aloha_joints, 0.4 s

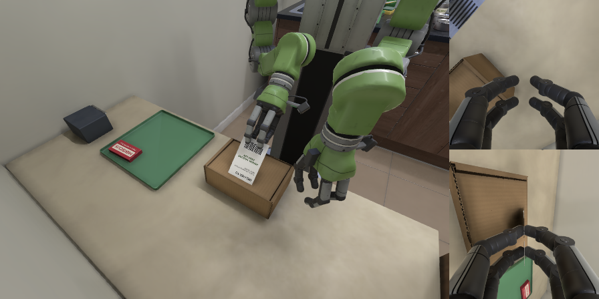R joints -41 -30 51 101 5 -103 66, 475 -7 165, 71 0 -71, 71 1 71, 0, tips 19 -5 145, 18 6 146, -18 5 146, -18 -6 146. L joints -4 -6 73 48 61 -150 -65, 532 168 149, 3 1 -100, 65 76 3, 15, tips 18 16 147, 18 -15 146, -18 -16 147, -18 16 146. Torso joints 676. Base. Camera 847 158 542, -57 -41 -71, -57 82 -2
[-0.071, -0.104, 1.277, 0.840, 1.066, -2.614, -1.134, 0.12, 0.018, 0.016, 0.147, 0.018, -0.015, 0.146, -0.018, -0.016, 0.147, -0.018, 0.016, 0.146, -0.720, -0.524, 0.890, 1.763, 0.079, -1.803, 1.153, 0.00, 0.019, -0.005, 0.145, 0.018, 0.006, 0.146, -0.018, 0.005, 0.146, -0.018, -0.006, 0.146, 0.676, 0.000, 0.000, 0.000]

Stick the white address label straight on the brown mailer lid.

[-0.227, -0.043, 1.232, 0.789, 0.998, -2.536, -1.042, 0.12, 0.019, 0.016, 0.147, 0.018, -0.016, 0.146, -0.018, -0.016, 0.146, -0.018, 0.016, 0.147, -0.758, -0.573, 0.832, 1.780, 0.013, -1.715, 1.186, 0.00, 0.019, 0.009, 0.138, 0.018, -0.015, 0.134, -0.018, -0.017, 0.133, -0.018, 0.016, 0.133, 0.676, 0.000, 0.000, 0.000]
